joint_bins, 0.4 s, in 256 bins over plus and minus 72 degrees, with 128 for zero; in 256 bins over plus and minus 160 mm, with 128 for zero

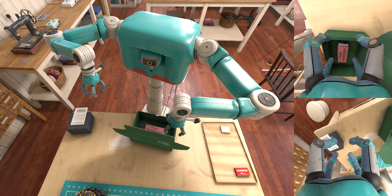R joints 76 56 -57 122 86 -98 35, 403 -185 1123, 17 0 -99, 69 71 12, 43, tips 0 -28 123, 28 0 123, 0 28 123, -28 0 123. L joints 59 66 -58 126 -96 91 130, 363 257 1027, -1 -1 -100, 50 86 -1, 82, tips 0 48 123, 48 0 123, 0 -48 123, -48 0 123. Torso joints 544. Base. Camera 674 272 1683, -52 -27 -81, -44 90 -2

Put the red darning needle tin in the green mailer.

128 128 128 128 128 128 128 86 128 128 128 128 128 128 128 128 128 128 128 128 108 166 137 128 136 110 98 165 128 128 128 128 128 128 128 128 128 128 128 128 128 128 128 128
